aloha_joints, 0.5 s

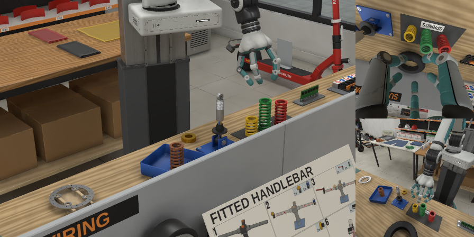R joints -16 28 111 -1 17 -52, 636 170 192, 40 11 -91, 30 92 25, 63, tips 0 -40 147, 38 -12 147, 23 32 147, -23 32 147, -38 -12 147. Torso joints 818. Camera 2231 -593 878, -87 26 -42, 30 95 -2
[-0.287, 0.481, 1.941, -0.015, 0.289, -0.911, 0.40, 0.000, -0.040, 0.147, 0.038, -0.012, 0.147, 0.023, 0.032, 0.147, -0.023, 0.032, 0.147, -0.038, -0.012, 0.147, 0.818]

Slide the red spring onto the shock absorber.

[-0.440, 0.572, 1.955, -0.002, 0.178, -0.973, 0.40, 0.000, -0.040, 0.147, 0.037, -0.012, 0.146, 0.023, 0.032, 0.147, -0.024, 0.032, 0.147, -0.037, -0.013, 0.147, 0.818]
